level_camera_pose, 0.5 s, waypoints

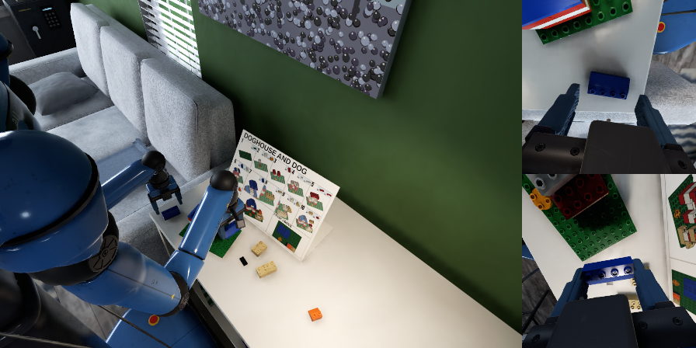R -105 874 595, 1 100 0, 76 -1 65, 62. L -352 922 731, -1 100 0, -85 -1 -53, 78. Base. Camera 978, 0 72 70, 100 0 0
R474719399501600500576499565062 L412730433499600500415499447078 B500500500

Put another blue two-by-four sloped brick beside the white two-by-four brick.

R456719413500600500551500586053
